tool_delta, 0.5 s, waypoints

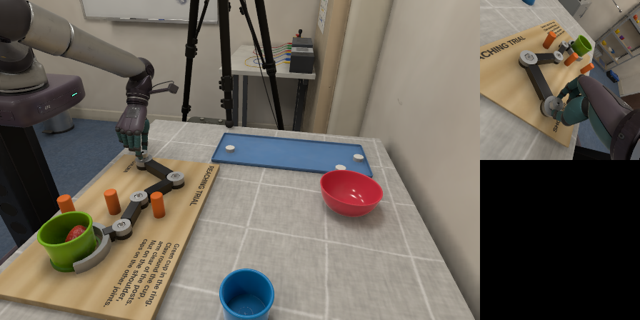R -283 430 745, -1 100 0, -8 0 -100, 13, tips 15 28 125, 16 66 125, 6 45 70, -10 41 63, -21 40 56. Base. Camera 498, 1 52 85, 100 -1 0

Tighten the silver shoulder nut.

R501500500500500500504t487498500i511502500m500500499r500500500l500500500 B500500500
